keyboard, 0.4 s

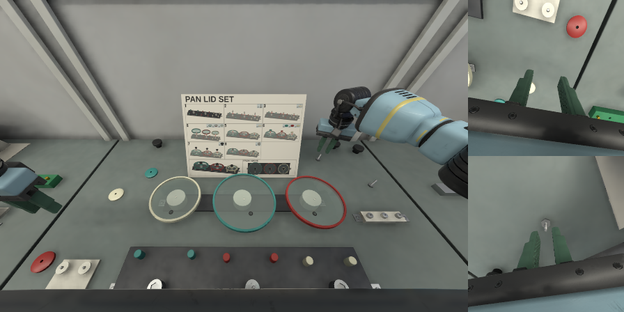R 361 432 457, 0 100 -1, -94 0 34, 21. L -450 349 169, 0 100 0, -100 0 0, 40. Base. Head 0 46. Camera 496, 0 72 70, 100 0 0

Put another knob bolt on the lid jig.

R> d2 f31 w6 x11
